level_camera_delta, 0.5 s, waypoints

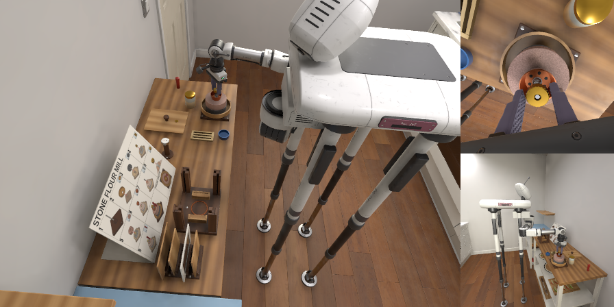R -20 930 1171, 1 100 0, -56 1 83, 36. Base. Camera 1073, 4 77 63, 100 -5 0

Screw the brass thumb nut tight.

R500500500500567500464 B500500500
